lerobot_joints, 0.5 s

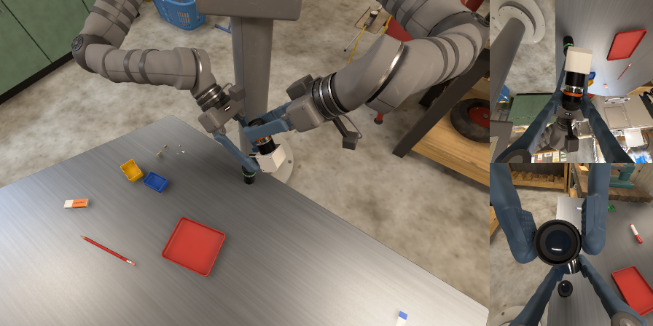R joints 60 26 -70 110 -152 66 -11, 555 96 144, 44 64 -63, 89 -39 22, 24. L joints 74 42 -61 93 -97 99 -101, 530 96 243, -15 -66 -73, 89 -42 20, 36. Camera 857 132 662, -49 -11 -87, -16 99 -3
{"right_j1.pos": 59.5, "right_j2.pos": 25.6, "right_j3.pos": -69.6, "right_j4.pos": 110.1, "right_j5.pos": -151.7, "right_j6.pos": 66.5, "right_j7.pos": -10.5, "right_grip.pos": 19, "left_j1.pos": 73.6, "left_j2.pos": 42.2, "left_j3.pos": -60.9, "left_j4.pos": 92.9, "left_j5.pos": -97.5, "left_j6.pos": 99.5, "left_j7.pos": -100.8, "left_grip.pos": 29}

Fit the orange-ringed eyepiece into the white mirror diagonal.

{"right_j1.pos": 59.8, "right_j2.pos": 25.8, "right_j3.pos": -69.5, "right_j4.pos": 110.4, "right_j5.pos": -151.3, "right_j6.pos": 66.3, "right_j7.pos": -11.0, "right_grip.pos": 0, "left_j1.pos": 80.4, "left_j2.pos": 36.2, "left_j3.pos": -69.6, "left_j4.pos": 80.6, "left_j5.pos": -98.1, "left_j6.pos": 112.2, "left_j7.pos": -115.3, "left_grip.pos": 21}
